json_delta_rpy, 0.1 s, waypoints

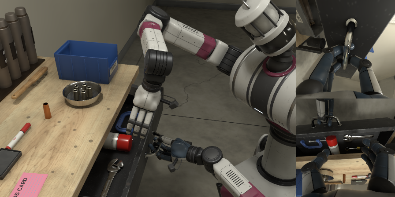R 639 -173 213, 17 -18 -97, 71 70 0, 85, tips 0 -52 145, 23 51 146, 0 51 146, -23 50 146. L 553 -216 49, 44 -89 -13, 10 -10 99, 0, tips 0 -3 140, 23 11 138, 0 -11 148, -23 5 142. Camera 1076 556 861, -45 -70 -55, -84 54 0

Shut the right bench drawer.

{"right": {"position": {"x": 0.3, "y": -0.3, "z": -1.2}, "rotation": {"roll": 0.4, "pitch": -0.2, "yaw": -0.3}, "thumb": {"thumb_x": 0.0, "thumb_y": -0.1, "thumb_z": -0.1}, "index": {"index_x": 0.0, "index_y": 0.3, "index_z": 0.0}, "middle": {"middle_x": 0.0, "middle_y": 0.3, "middle_z": 0.0}, "ring": {"ring_x": 0.0, "ring_y": 0.3, "ring_z": 0.0}}, "left": {"position": {"x": 40.7, "y": -38.3, "z": 0.0}, "rotation": {"roll": 0.7, "pitch": 0.2, "yaw": 0.3}, "thumb": {"thumb_x": 0.0, "thumb_y": -14.0, "thumb_z": -9.0}, "index": {"index_x": 0.0, "index_y": -2.8, "index_z": 2.2}, "middle": {"middle_x": 0.0, "middle_y": 21.0, "middle_z": -9.0}, "ring": {"ring_x": 0.0, "ring_y": 3.4, "ring_z": -1.8}}}
